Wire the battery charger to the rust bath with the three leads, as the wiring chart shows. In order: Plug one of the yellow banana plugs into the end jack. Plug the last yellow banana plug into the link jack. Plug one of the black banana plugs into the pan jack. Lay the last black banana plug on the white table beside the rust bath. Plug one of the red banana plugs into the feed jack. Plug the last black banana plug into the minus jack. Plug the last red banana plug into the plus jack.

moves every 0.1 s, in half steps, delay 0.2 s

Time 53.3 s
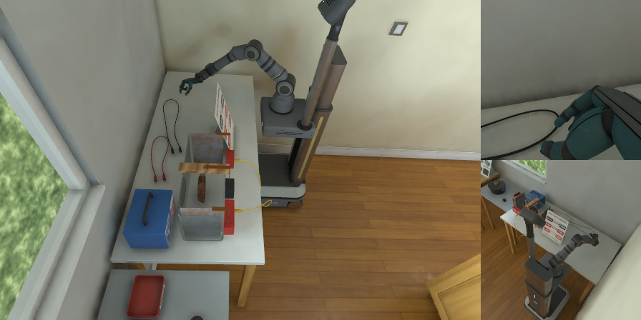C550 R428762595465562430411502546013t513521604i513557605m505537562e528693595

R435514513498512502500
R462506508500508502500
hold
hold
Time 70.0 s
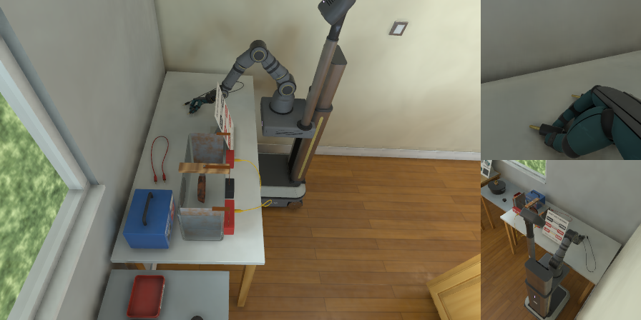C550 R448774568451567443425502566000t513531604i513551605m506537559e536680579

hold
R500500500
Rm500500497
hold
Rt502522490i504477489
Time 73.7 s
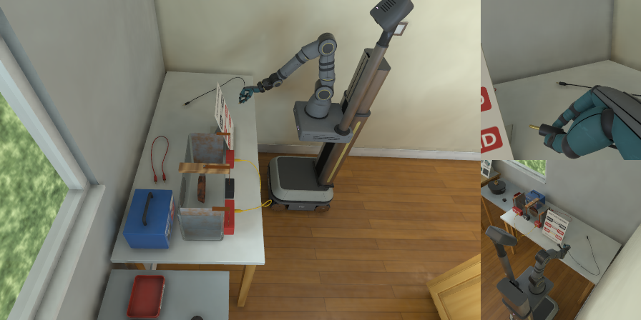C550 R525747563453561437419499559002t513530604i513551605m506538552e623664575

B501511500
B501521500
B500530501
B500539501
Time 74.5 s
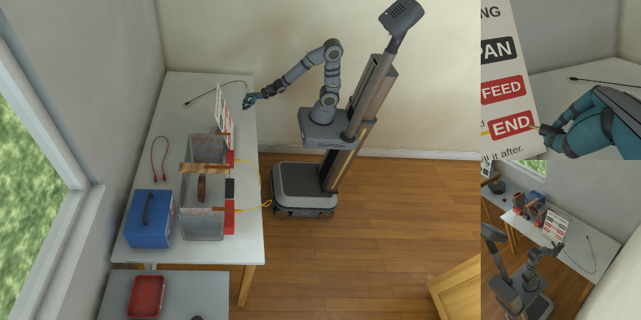C550 R525747544453562436419500559002t513530604i513551605m506538552e623664554

B500570501
B500573502
B500575502
B500577502
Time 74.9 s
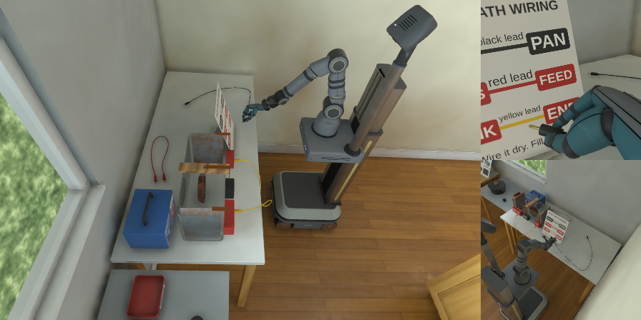C550 R525747517453562436419500559002t513530604i513551605m506538552e623664526

B499577501
B499576501
B500573501
Rt500512496m500500501 B500570502
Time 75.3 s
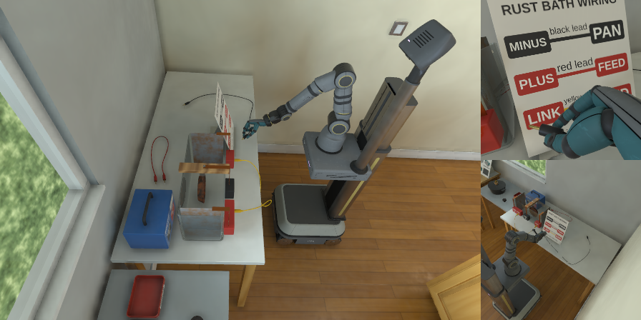C550 R525747485454562436419499558002t513530604i513551605m506538552e624664495

B500566502
B500561501
B500555501
B500548501
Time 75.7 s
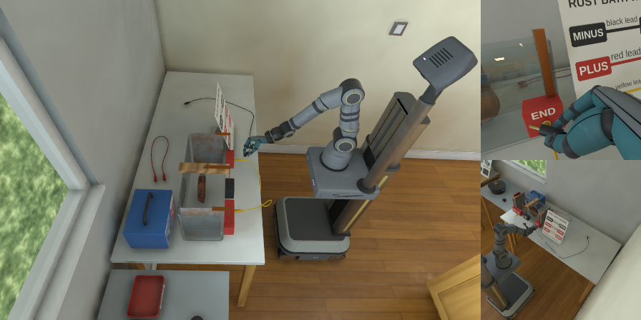C550 R526747457454562436419499558002t512530604i513551605m506538553e624664469

B500540501
B500532500
B500523500
B500514500
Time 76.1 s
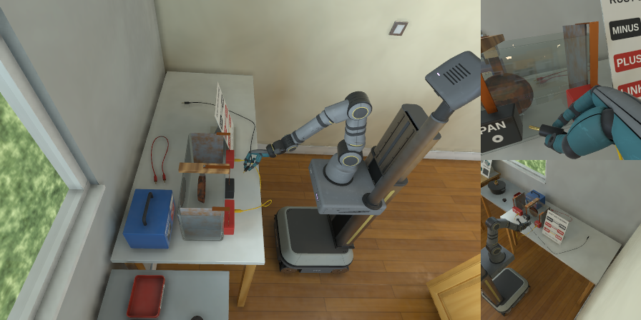C550 R526747437454562436418499558002t512530604i513551605m506538553e624664452

hold
hold
hold
hold
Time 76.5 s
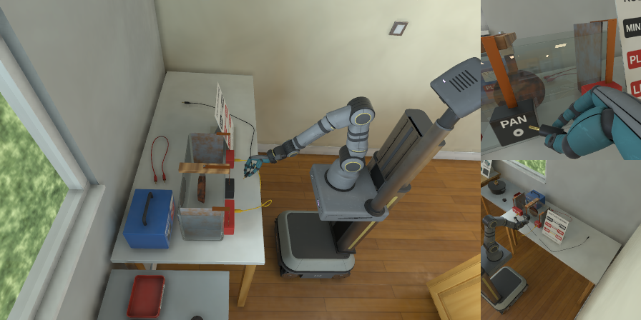C550 R526747434454562436418499558002t512530604i513551605m506538553e624664448

hold
hold
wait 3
R501508490500506500500
R501514480502514500500
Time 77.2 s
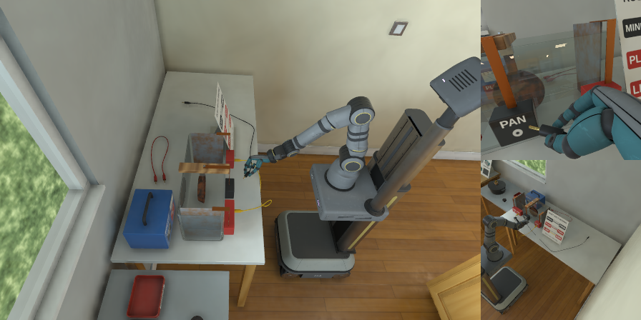C550 R526747434454562436418499558002t512530604i513551605m506538553e624664448

R500518470502524498500
R498516468502534498500t502512496
R496514470500542496500
R498512472500546496500
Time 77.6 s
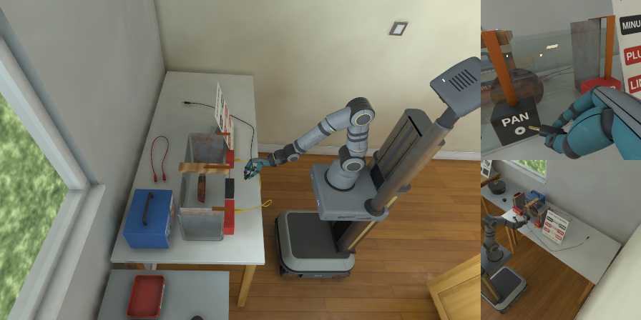C550 R526749429446562443427499568002t512530604i513551605m506538553e623665446

R498512476500548496500
R500514478498548496500
R500514478498548496500
R500516478496548496500
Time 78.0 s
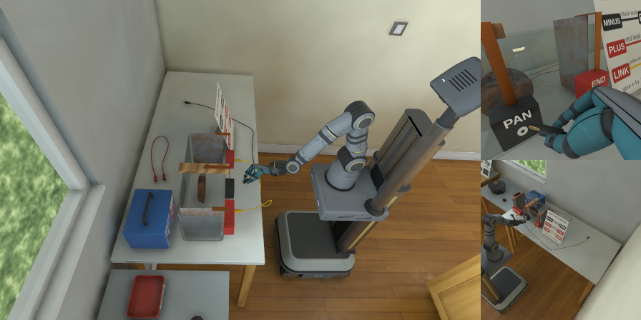C550 R525751426435563457444500583002t512530604i513551605m506538553e621665441

R500516476498548496500t503515495i503485495
R500516476498548496500t502513495i502487495
R500516474498548494500t502512496i502488496
R500516474498546494500
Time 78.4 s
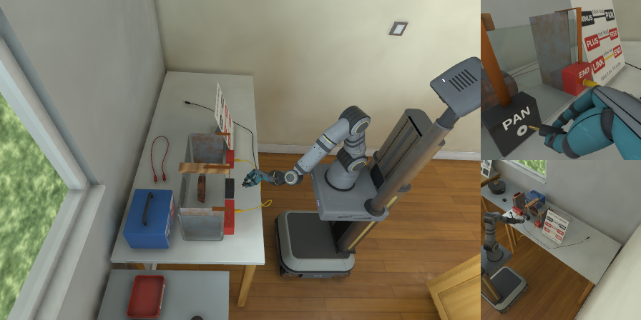C550 R525754422427564477472502596001t513531604i513552605m506538553e615668436

R498510478502544494500
R495506482504540494500
R489504489506532494500
R484506495504522496500
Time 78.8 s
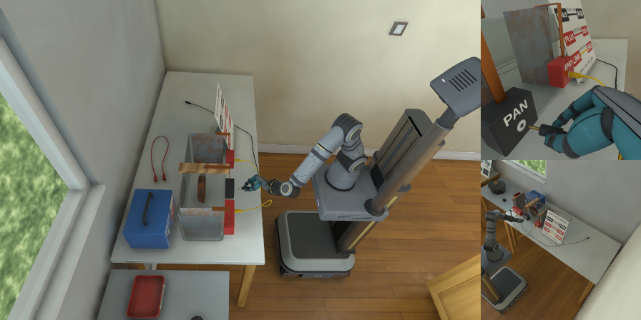C550 R524756419426567496496502600002t513531604i514552606m506538553e608673431

R484506499
hold
hold
R500500502500500500500
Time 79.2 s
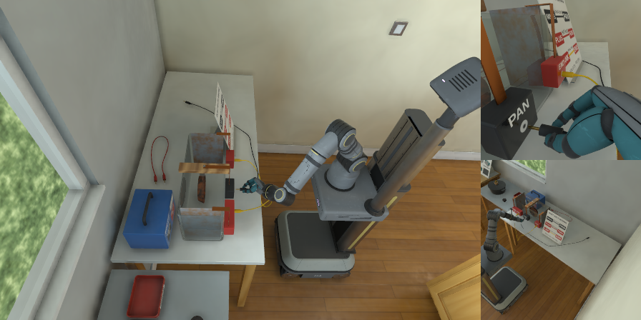C550 R522757418427568502503500600002t513531604i514552606m506538553e604676428

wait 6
R496498502
R494500502
R492500501
R492500501t503512496
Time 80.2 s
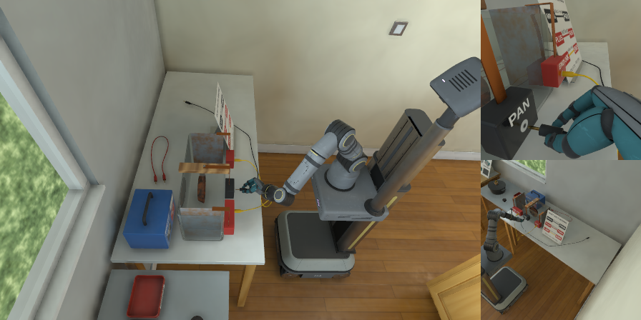C550 R522757418426568502503500600002t513531604i514552606m506538553e604676428

R492500501
R494500502
R494498502
R496496500
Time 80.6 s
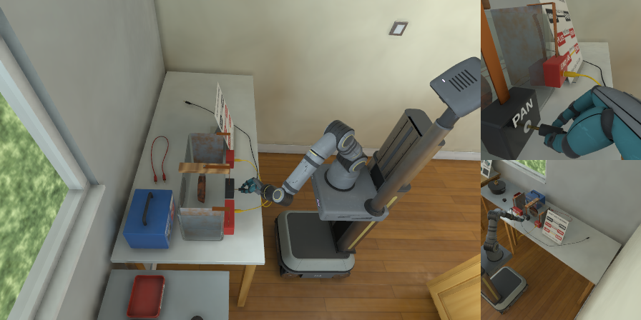C550 R521757418427568502503500600002t514531604i514552606m506538553e603677428

R494496500
R494500502
hold
hold
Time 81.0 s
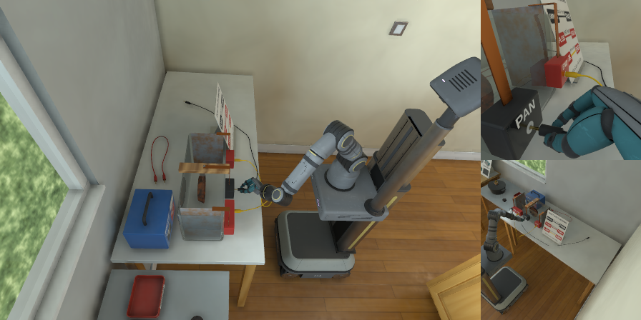C550 R520756418426568502503500600002t514530604i514552606m506538553e603677428

hold
R496500502t502514495i501485495
R492500501t503519492i503481492
R488500501t503520492i503480492
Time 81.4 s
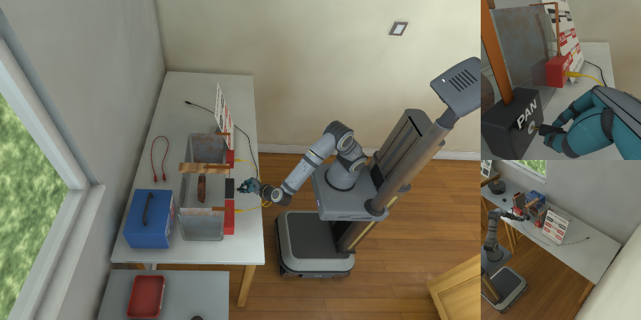C550 R520757418427568502503500600002t514531604i514552606m506538553e603677428

R486498501t504522491i503477490
R480500499t505525488i503473487
R478500498t506529485i506470484
R476500498t506533481i507467480
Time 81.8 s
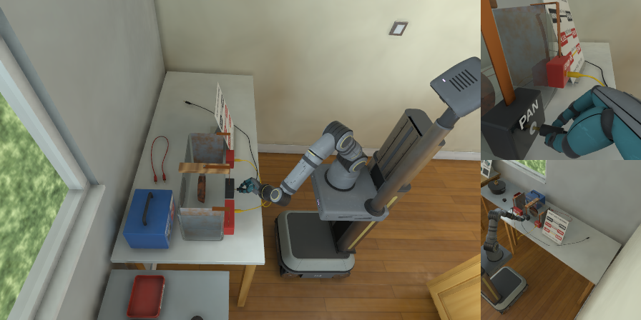C550 R519757418427568502503500600001t513531604i513551605m506538553e602678428

R478500498t507536478i509464477
R474500498t508538474i510461473
R472502498
Rt508537475
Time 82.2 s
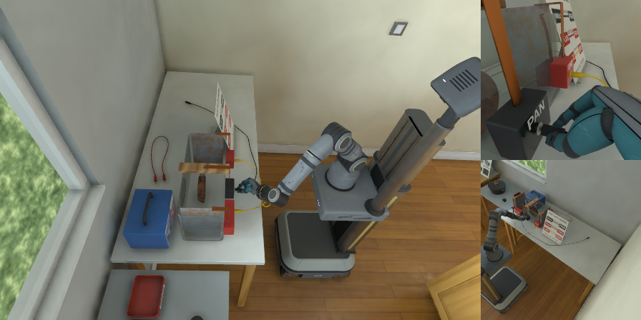C550 R517757418427568503504500600000t512532604i513552605m506538553e600679427

R484500499t507536476i509460473
R492500503
R500500506
R506500506
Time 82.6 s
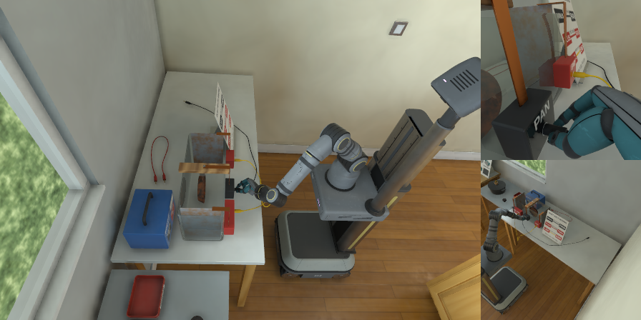C550 R515757418427568503504500600000t511534603i513553606m506538553e600680427

R508500507
R506500506
hold
hold
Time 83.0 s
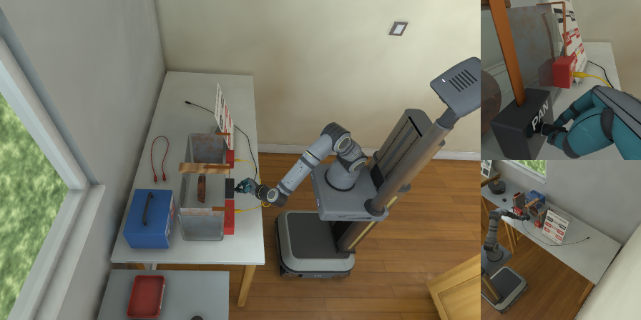C550 R516757418426568502503500600000t512534603i513553606m506538553e601679428

R500498502
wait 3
Rt505532480i507464478
Rt502515494i503483494
Rt500499500i500501500
Rt500499500
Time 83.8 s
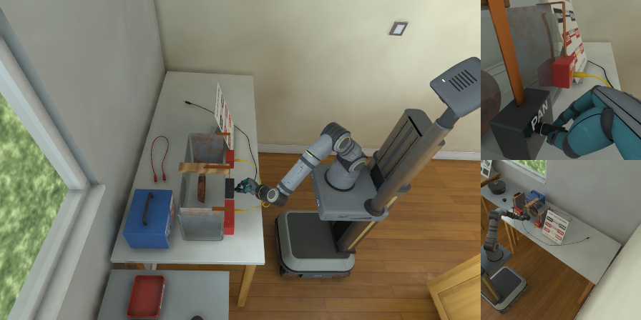C550 R516757418427568502503500600000t512533603i514553606m506538553e601679428

Rt500499500i499502500
Rt500499500i499502500
Rt500497500i500503500
Rt500497499
Ri500500499
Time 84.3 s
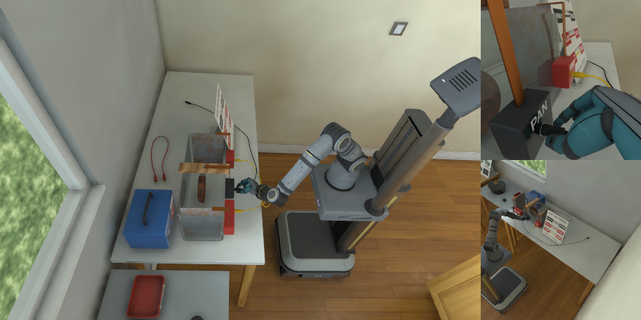C550 R516757418426568502503500600004t512530604i513556606m506538553e601679428

Rt501496500i500498499m500499504
Rt501494501i499500500m500498506
R510490503t501492501i500503500m500499506
R522476504t500494501i500503500m499500505
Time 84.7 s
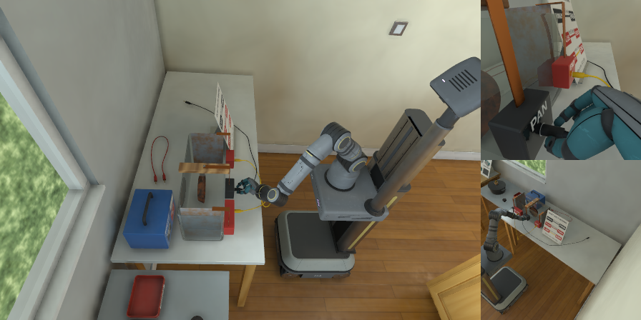C550 R516757418426568502503500600008t512526603i513556605m506537555e601679428

R533462514500496500500m499501504
R538456529498488498500m500500502
R530462552498478500500m500500501
R521476574500468502500m500500501
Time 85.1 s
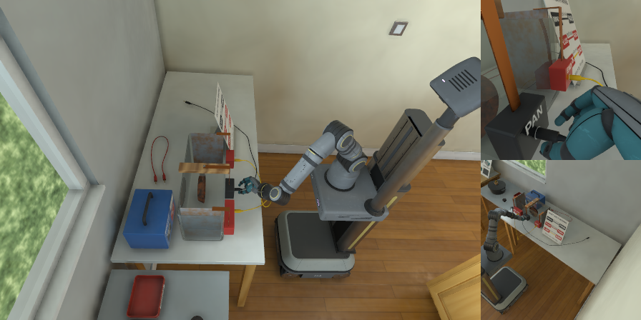C550 R519753419426568501502500600016t513520604i513560605m505537561e606674430

R512488583502460504500
R508498583502456506500
R509502573502456506500
R510506561504456506500
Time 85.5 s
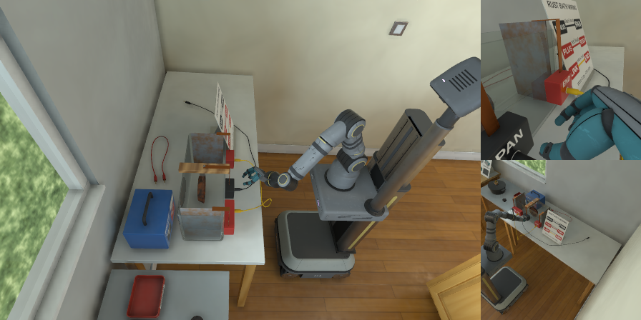C550 R523749430426567488484500599016t512519604i513560605m505536562e616667438

R508508555504456504500
R506506553502456504500
R506500561498458504500
R503494570494460502500
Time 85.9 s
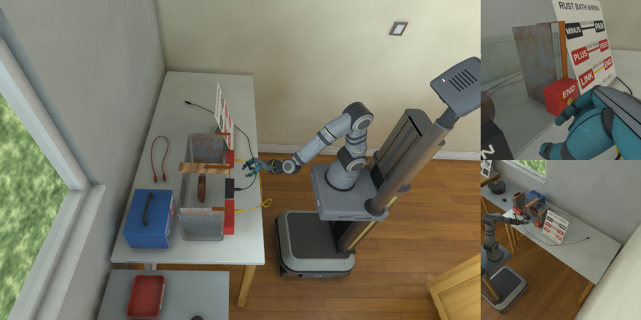C550 R524749439429564471460497592016t512519604i513560605m505536562e622665443

R503492572494466502500
R504490564494474500500
R503494542496484500500
hold
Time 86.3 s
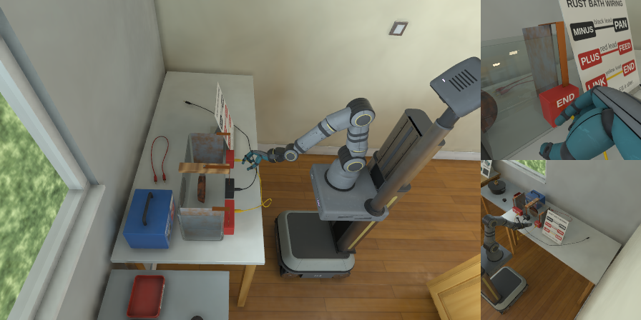C550 R525749450436562455441499581016t512519604i513560605m505536562e624664448

hold
hold
hold
hold
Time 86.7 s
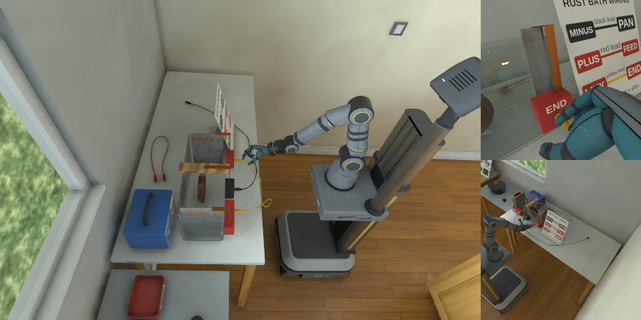C550 R525748453439562451437500578016t512519604i513560605m505536562e624664449

hold
hold
R498500500
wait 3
B500499500
B500494500
B501485500
B501475500
B501466500
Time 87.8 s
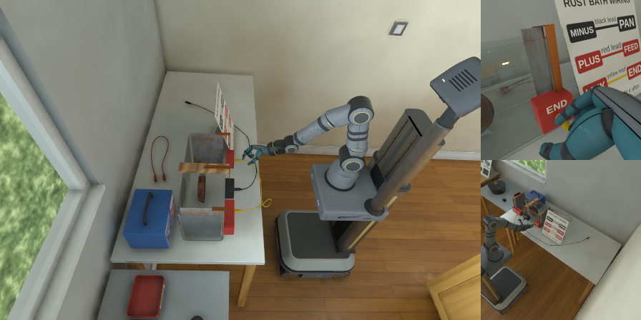C550 R525748455439562451437500578016t512519604i513560605m505536562e624664451

B500458499
B501450499
B501443500
B501436500
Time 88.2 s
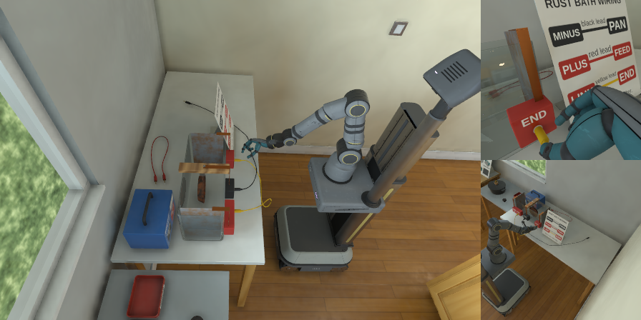C550 R524748471438562451438500578016t512519604i513560605m505536562e624664467

B501431499
R500498502 B501428499
B501426500
B501424500
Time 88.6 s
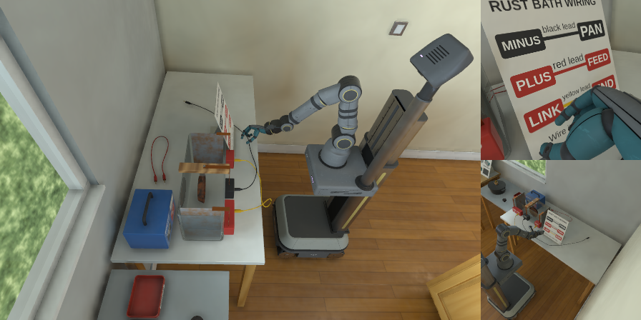C550 R524748495438562451438500578016t512519604i513560605m505536562e623664494

B502423499
B502424499
B501427499
B501431500
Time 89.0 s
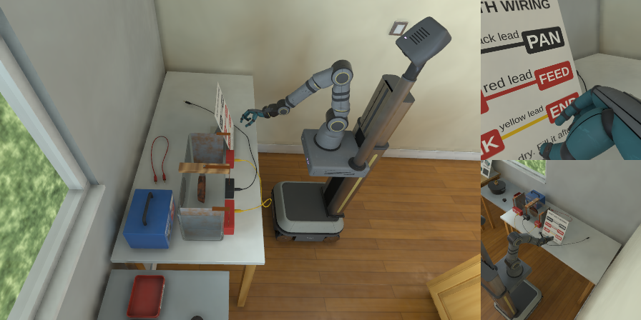C550 R522748529438562451438500578016t512519604i513560605m505536562e622664524

B501435500
B501440500
B501447499
B501455499
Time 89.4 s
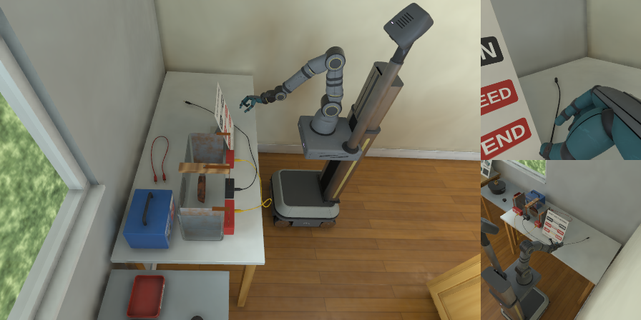C550 R522748556438562451438500578016t512519604i513560605m505536562e621664551

B501464500
B500472500
B500481500
hold
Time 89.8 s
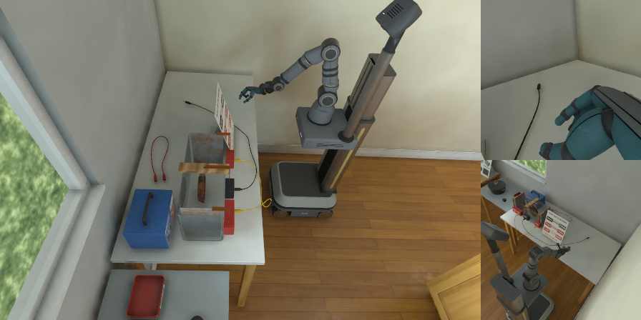C550 R521748572438562451438500578016t512519604i513560605m505536562e621664566

B506497500
B516497500
R496502500 B531494500
B544492500
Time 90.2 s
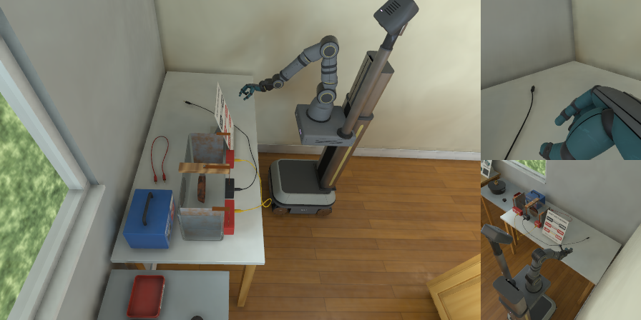C550 R521747574438561451438500578016t512519604i513560605m505536562e618664569

B554490500
B561488500
B565487500
B566487500
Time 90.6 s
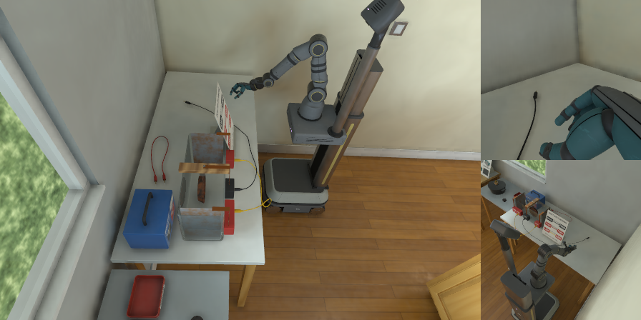C550 R502748577438562451438500578016t512519604i513560605m505536562e598664573

B563487500
B556489500
B545491500
B533494500
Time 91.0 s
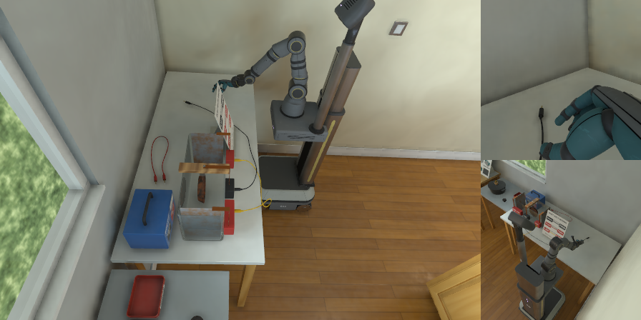C550 R476748582438562451438500578016t512519604i513560605m505536562e573664578

B519496500
hold
hold
hold
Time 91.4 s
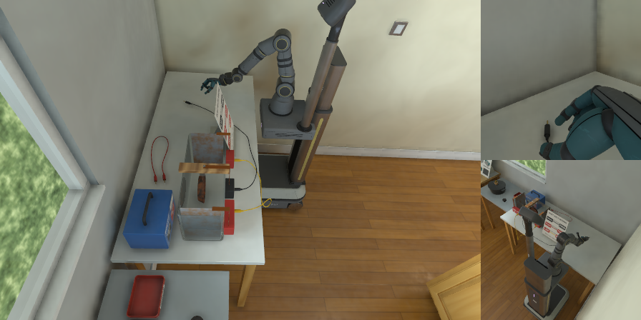C550 R464748584438562451438500578016t512519604i513560605m505536562e564664579

hold
hold
R494504502500508498500
R488508501500516496500
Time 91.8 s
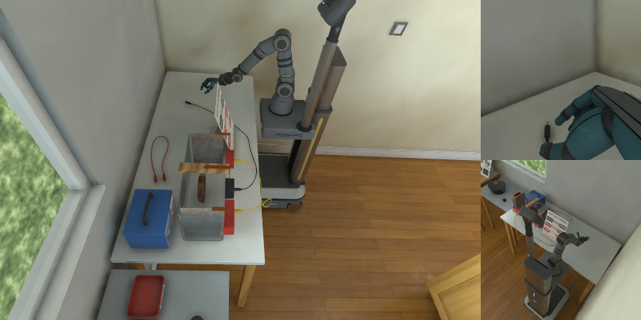C550 R465748584438562451438500578016t512519604i513560605m505536562e564664579

R480516503500526494500
R472520502502534492500
R468526502503542490500
R466528502503546488500
